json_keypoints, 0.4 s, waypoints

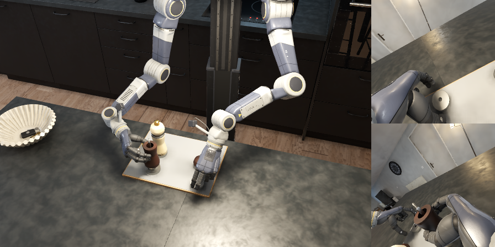R 526 -215 1021, 8 96 -27, 100 -8 1, 40, tips 16 19 124, 24 75 125, 6 75 125, -10 43 55, -22 42 51. L 577 -18 969, -3 -21 -98, -99 14 0, 72, tips 15 -3 124, 24 -90 126, 6 -90 125, -10 -40 66, -21 -39 60. Base. Camera 1462 131 2014, -74 -16 -66, -18 98 -3
{"right": {"points": [516.6, -329.9, 1054.0, 496.2, -212.4, 1021.0, 556.4, -217.3, 1021.8], "thumb": [15.6, 19.2, 124.2], "index": [23.9, 74.8, 125.4], "middle": [6.2, 74.6, 125.4], "ring": [-9.7, 42.9, 55.5], "little": [-21.7, 41.6, 50.7]}, "left": {"points": [580.7, 6.8, 1086.0, 531.6, -12.0, 968.8, 622.6, -24.6, 968.7], "thumb": [15.4, -3.3, 124.4], "index": [23.6, -90.1, 125.5], "middle": [6.4, -90.4, 125.0], "ring": [-9.6, -40.5, 65.8], "little": [-20.9, -39.1, 59.6]}, "base": [0.0, 0.0, 0.000]}

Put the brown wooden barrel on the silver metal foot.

{"right": {"points": [516.3, -329.8, 1027.8, 503.4, -212.9, 994.5, 548.9, -216.7, 995.0], "thumb": [19.3, 53.3, 113.1], "index": [21.7, 56.3, 121.2], "middle": [5.9, 58.3, 119.3], "ring": [-9.9, 43.1, 55.2], "little": [-21.0, 40.8, 51.2]}, "left": {"points": [580.7, 7.0, 1086.0, 531.5, -11.9, 968.8, 622.6, -24.5, 968.7], "thumb": [15.4, -3.1, 124.3], "index": [23.5, -90.3, 125.5], "middle": [6.4, -90.0, 125.1], "ring": [-9.6, -39.7, 65.1], "little": [-20.8, -39.3, 60.0]}}
